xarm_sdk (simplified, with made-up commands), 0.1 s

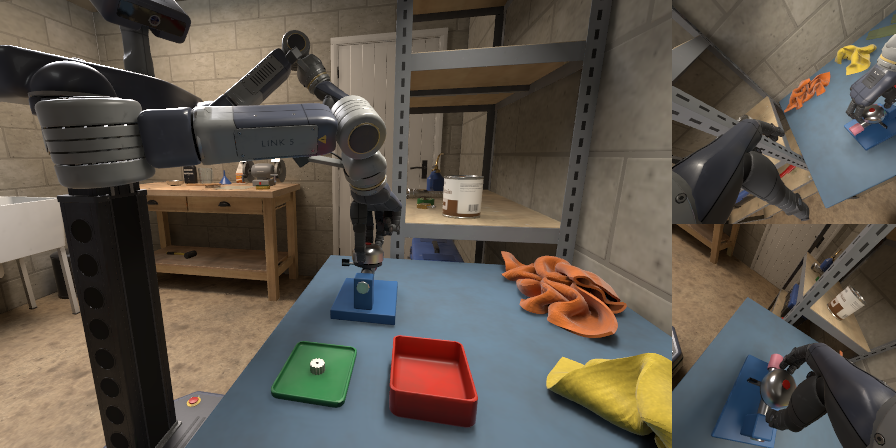R 585 -142 109, 0 -1 -100, 19 98 -1, 62, tips 15 8 125, 24 86 126, 6 85 125, -10 41 66, -21 39 59. L 498 78 315, 0 0 -100, -100 0 0, 96, tips 15 12 123, 23 -106 124, 6 -106 125, -10 -40 66, -21 -39 60. Base. Camera 637 -707 279, -19 96 -21, 98 19 -1
right.set_servo_cartesian([584.6, -142.4, 108.6, -179.5, -0.1, 168.8])
right.set_gripper_position(551)
right.move_thumb(14.6, 8.3, 124.5)
right.move_index(23.9, 85.8, 125.7)
right.move_middle(6.1, 85.4, 125.4)
right.move_ring(-10.0, 40.7, 65.7)
right.move_little(-21.4, 38.7, 59.3)
left.set_servo_cartesian([498.2, 77.6, 315.1, 179.9, 0.1, -90.0])
left.set_gripper_position(850)
left.move_thumb(15.2, 12.3, 123.0)
left.move_index(23.2, -105.6, 124.3)
left.move_middle(6.1, -106.2, 125.3)
left.move_ring(-10.2, -40.1, 66.5)
left.move_little(-21.2, -38.8, 60.1)
base.move(0.0, 0.0, 0.0)

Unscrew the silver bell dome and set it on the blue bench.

right.set_servo_cartesian([584.0, -140.8, 109.9, -179.9, 0.2, 146.3])
right.set_gripper_position(548)
right.move_thumb(14.5, 8.0, 124.5)
right.move_index(23.1, 85.5, 125.7)
right.move_middle(6.6, 85.3, 125.3)
right.move_ring(-10.1, 40.7, 64.9)
right.move_little(-20.7, 38.8, 59.0)
left.set_servo_cartesian([498.1, 78.5, 314.8, 179.8, 0.2, -90.0])
left.move_thumb(15.1, 12.0, 123.1)
left.move_index(23.1, -105.7, 124.2)
left.move_middle(6.2, -106.2, 125.3)
left.move_ring(-9.5, -40.3, 66.7)
left.move_little(-20.9, -38.8, 60.0)
base.move(-0.1, 0.1, 0.0)
